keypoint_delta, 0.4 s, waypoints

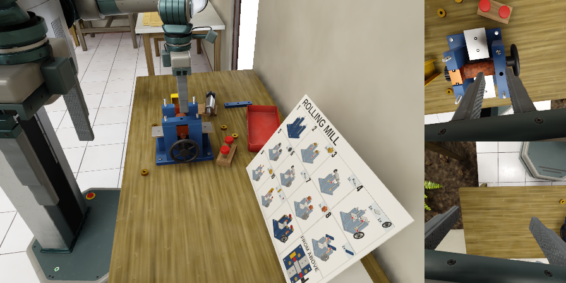R -220 286 315, 0 100 0, 2 0 100, 128. L -85 417 706, 0 100 1, 15 0 -99, 37. Base. Camera 1424, 0 62 79, 100 0 0

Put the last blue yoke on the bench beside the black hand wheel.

R500500501501500500501500500 L492542487500499500500500500 B500500500
